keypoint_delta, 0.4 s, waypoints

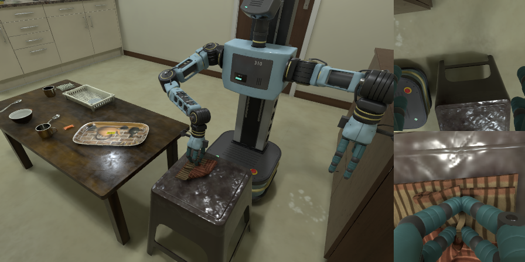R 0 702 767, -9 99 -14, 55 17 82, 0, tips 18 -2 131, 19 7 133, -19 7 132, -19 -10 132. L 428 428 483, 0 100 0, -61 0 -79, 112, tips 19 66 131, 19 -66 131, -19 -66 131, -19 66 131. Camera 705, 1 57 82, 100 -1 0

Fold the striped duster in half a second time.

R480472464522507534522500534t500527482i500459468m500459468r500542468 L500500500
